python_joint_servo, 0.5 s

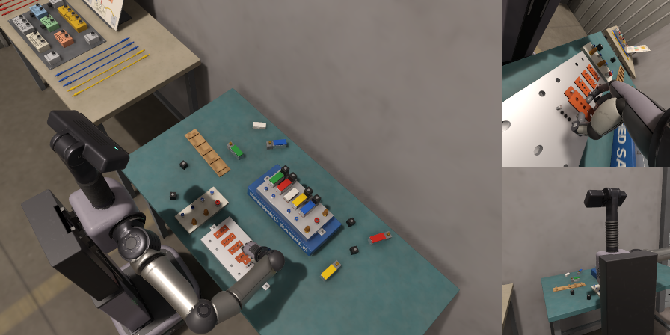R joints 110 87 54 98 -52 -73 -96, 373 -320 908, 1 1 -100, -9 100 1, 12, tips 14 22 90, 15 56 92, 6 38 52, -9 36 47. Torso joints 798. Base. Camera 65 -663 2323, 33 39 -86, 81 -59 4
arm.servo_j([1.914, 1.519, 0.943, 1.705, -0.913, -1.276, -1.681])
arm.gripper.move(0.012)
arm.move_thumb(0.014, 0.022, 0.090)
arm.move_index(0.015, 0.056, 0.092)
arm.move_middle(0.006, 0.038, 0.052)
arm.move_ring(-0.009, 0.036, 0.047)
torso.move(0.798)
base.move(0.000, 0.000, 0.000)

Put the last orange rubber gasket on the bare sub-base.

arm.servo_j([1.892, 1.521, 0.919, 1.657, -0.908, -1.277, -1.746])
arm.gripper.move(0.000)
arm.move_thumb(0.014, 0.025, 0.089)
arm.move_index(0.016, 0.049, 0.090)
